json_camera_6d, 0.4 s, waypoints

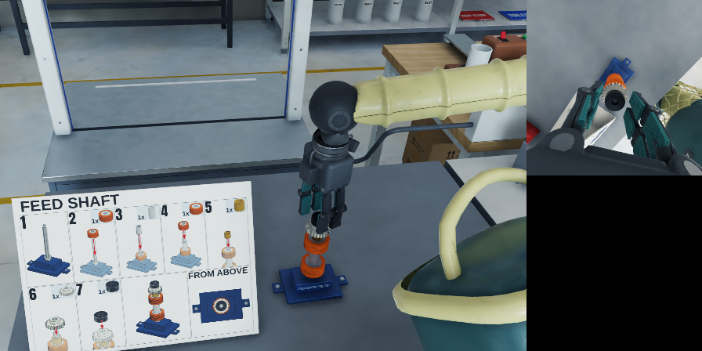R 108 71 964, -4 79 61, 50 55 -67, 46. Base. Camera 850, 4 -79 -61
{"arm": {"position": [0.108, 0.071, 0.964], "rotation": [0.864, -0.281, 0.418, 0.502, 0.549, -0.669], "gripper": 0.046}, "base": [0.000, 0.000, 0.000]}

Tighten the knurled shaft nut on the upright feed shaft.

{"arm": {"position": [0.122, 0.037, 0.917], "rotation": [0.864, -0.281, 0.418, 0.502, 0.549, -0.669], "gripper": 0.080}, "base": [0.000, 0.000, 0.000]}
